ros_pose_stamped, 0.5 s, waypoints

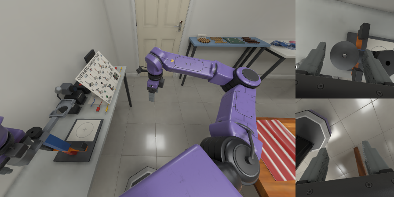R 440 -250 252, 1 0 -100, 66 -75 1, 65. L 388 307 291, 22 39 -89, 87 -49 0, 70. Base. Camera 119 -37 658, 58 -31 -75, -48 -88 0
right_pose: {position: {x: 0.4400, y: -0.2502, z: 0.2517}, orientation: {x: 0.935, y: 0.355, z: 0.003, w: 0.003}}
right_gripper: {position: 0.0646}
left_pose: {position: {x: 0.3877, y: 0.3073, z: 0.2913}, orientation: {x: -0.840, y: -0.491, z: -0.202, w: 0.117}}
left_gripper: {position: 0.0699}
base: {forward: 0.0000, left: 0.0000, turn_left: 0.000}

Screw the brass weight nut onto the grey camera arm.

right_pose: {position: {x: 0.4397, y: -0.2503, z: 0.2515}, orientation: {x: 0.935, y: 0.356, z: 0.003, w: 0.003}}
left_pose: {position: {x: 0.4114, y: 0.2944, z: 0.3436}, orientation: {x: -0.849, y: -0.470, z: -0.212, w: 0.117}}
